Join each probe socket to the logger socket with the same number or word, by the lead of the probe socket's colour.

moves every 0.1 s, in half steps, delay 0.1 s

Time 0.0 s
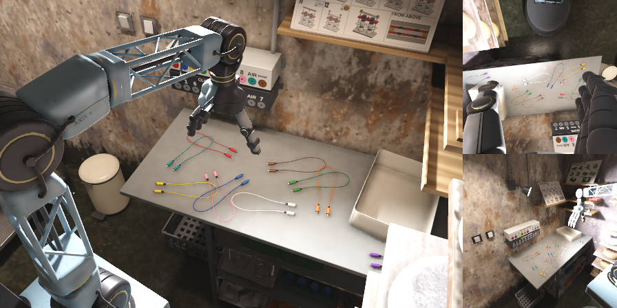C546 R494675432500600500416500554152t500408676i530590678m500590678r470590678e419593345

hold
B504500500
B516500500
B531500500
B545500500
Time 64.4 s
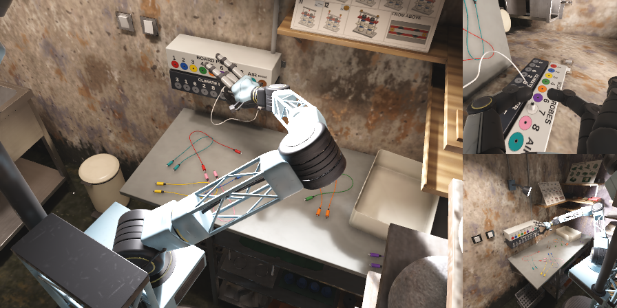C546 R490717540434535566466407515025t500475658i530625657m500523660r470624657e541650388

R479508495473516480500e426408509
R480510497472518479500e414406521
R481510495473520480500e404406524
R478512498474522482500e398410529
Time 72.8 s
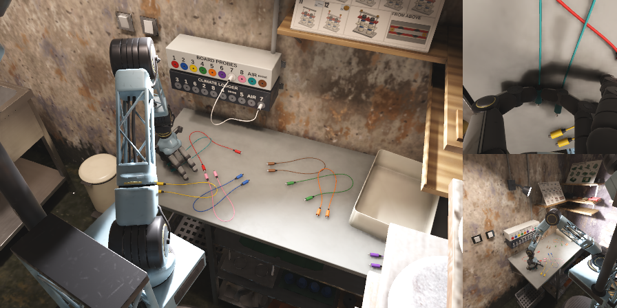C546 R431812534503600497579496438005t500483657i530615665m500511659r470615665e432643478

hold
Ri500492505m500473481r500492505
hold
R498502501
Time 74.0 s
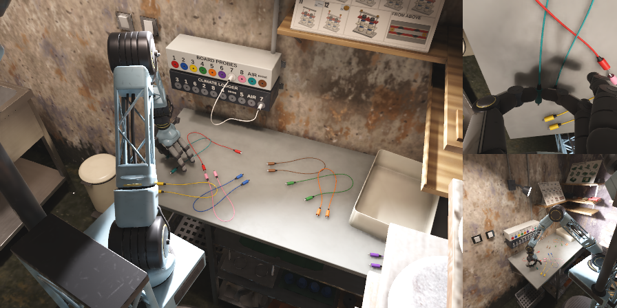C546 R431799535503600499587497451005t500483657i530596676m500512660r470596675e435634471

R512460515500422500500t500512493i500499501m500480487r500499501e554486483
R510460515500422500500t500514491m500477484e554488485
R512458515500424500500t500516490i500501499m500475482e553488482
R510452513500424500500t500517489m500473480r500501499
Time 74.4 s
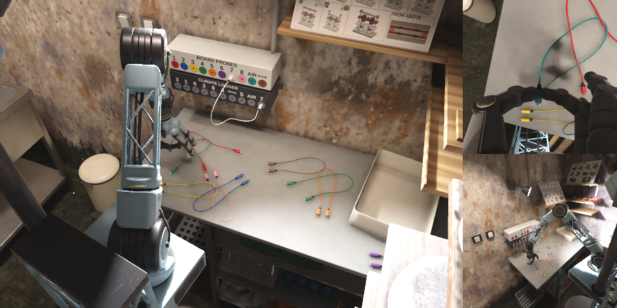C546 R433789538503600500600497503005t500483657i530594677m500511660r470594677e445630466

R510452513498424501500
R509454512496422501500t500518489m500471480
R509458512496422501500
R510456513497424503500
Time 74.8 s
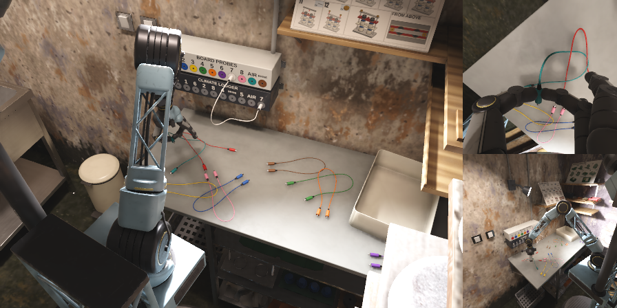C546 R435780541502600501583498556004t500484657i530594676m500511660r470594676e454627462

R507454512494424502500e556504489
R509454512494424502500e553506492
R507452512492424501500e543508496
R506448510489424500500
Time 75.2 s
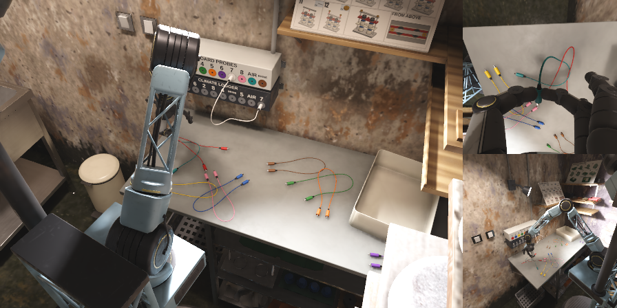C546 R436770544501600499540501592004t500484657i530594676m500511660r470595676e465627459

R506446510486424497500
R506446510483424496500
R506444510480426493500
R505442509479428489500
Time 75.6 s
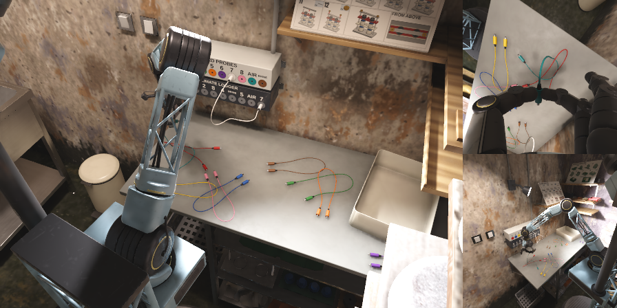C546 R438759546505599491486510599004t500484657i530594676m500511660r470595676e470629460

R502436506478428483500
R501430504476430477500e468506517
R499422503476432471500e457502517
R501420502475436465500
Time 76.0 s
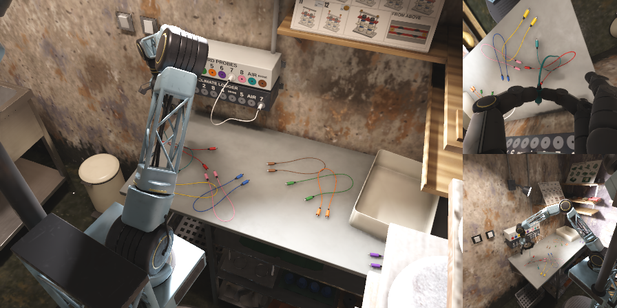C546 R439745547522596482441528576004t500484657i530594676m500511660r470595676e467631463

R497416499477438457500
R497408497478444455500
R499366498485464467500
R500314500493486483500e469454454
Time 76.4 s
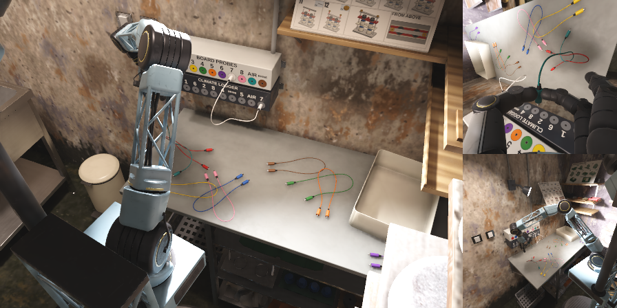C546 R440727547554583484426556538004t500484657i530594676m500511660r470595676e455628463

R501268497e478450444
R502252495e475460452
R499316496e478478470
R499414498
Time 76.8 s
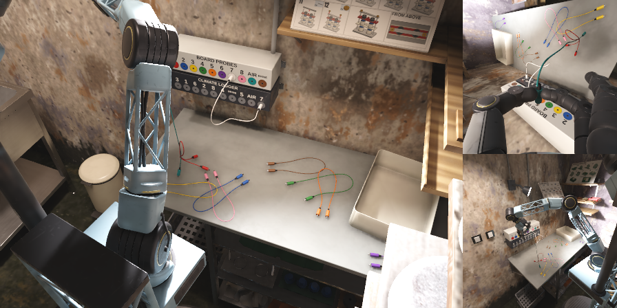C546 R441683547560579486427561531004t500484657i530594676m500511660r470595676e449619453

hold
hold
hold
hold
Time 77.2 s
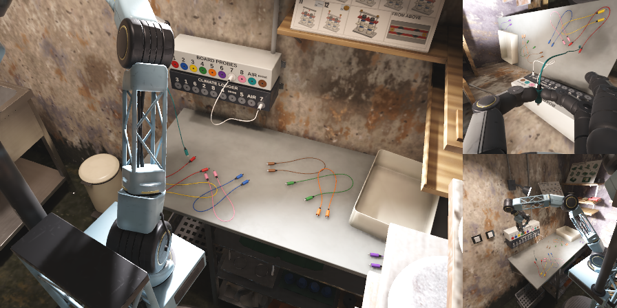C546 R440673547561578486428562531004t500484657i530594676m500511660r470595676e448618452

hold
hold
hold
hold
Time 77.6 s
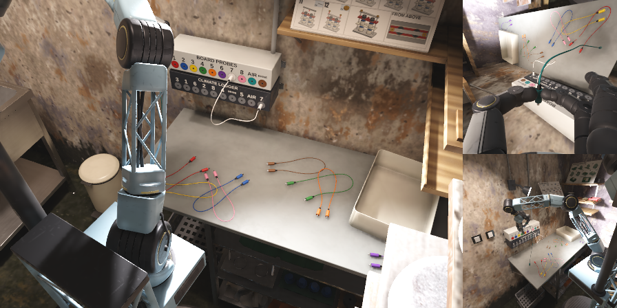C546 R440673547561578486428562532004t500484657i530594676m500511660r470595676e448618452

hold
hold
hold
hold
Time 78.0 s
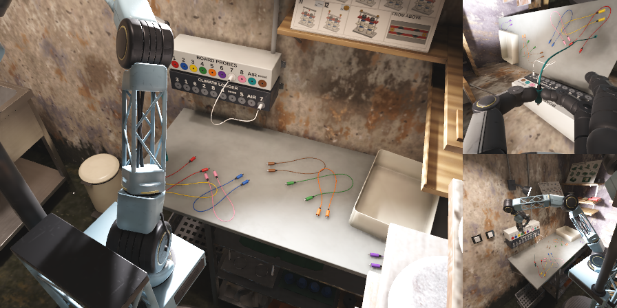C546 R440673547561578486428562532004t500484657i530594676m500511660r470595676e448618452

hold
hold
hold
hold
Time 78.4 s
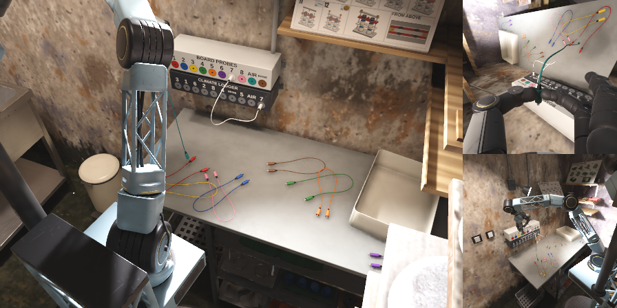C546 R440673547561578486428562532004t500484657i530594676m500511660r470595676e448618452

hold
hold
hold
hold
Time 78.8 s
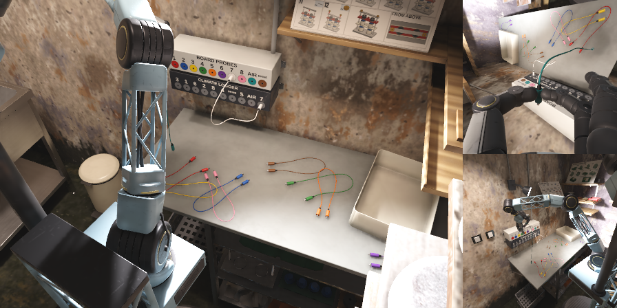C546 R440673547561578486428562532004t500484657i530594676m500511660r470595676e448618452

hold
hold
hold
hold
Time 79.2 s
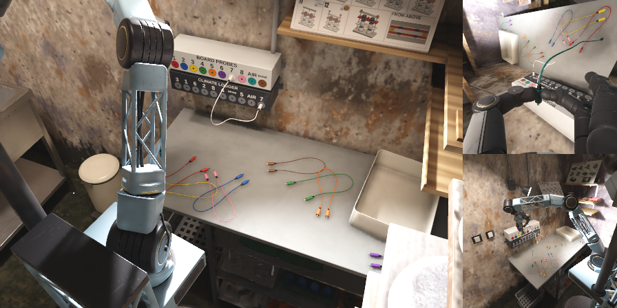C546 R440673547561578486428562532004t500484657i530594676m500511660r470595676e448618452

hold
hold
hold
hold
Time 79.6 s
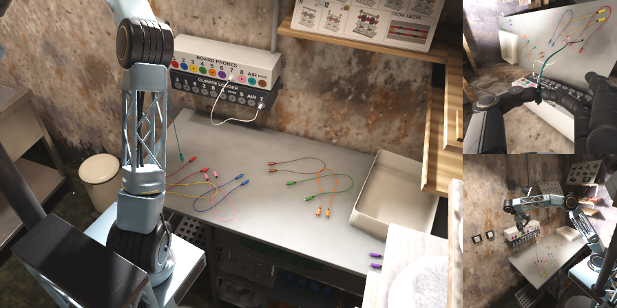C546 R440673547561578486428562532004t500484657i530594676m500511660r470595676e448618452

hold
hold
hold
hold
